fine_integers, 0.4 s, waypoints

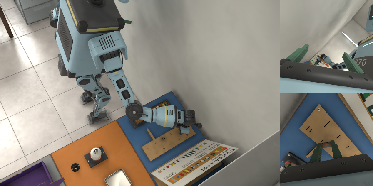R 349 -678 856, 1 -1 -100, -37 -93 1, 29. L 253 93 1030, 45 -75 49, -83 -14 54, 110. Base. Camera -294 -1039 2464, 28 37 -88, 92 -38 13
34879,-67779,85648,30749,-5933,134,2915,25302,9338,103031,11320,-2067,12940,11000,0,0,0

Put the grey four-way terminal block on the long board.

28438,-63062,86141,26464,-16868,-29,0,25321,9344,103038,11321,-2054,12940,11000,-5,1,3
